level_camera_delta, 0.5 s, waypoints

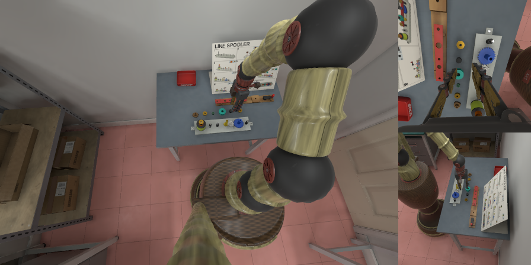R 199 787 468, 0 100 -1, 23 0 -97, 40. Camera 900, 0 93 36, 100 0 0

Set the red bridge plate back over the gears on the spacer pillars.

R508510585500511500500
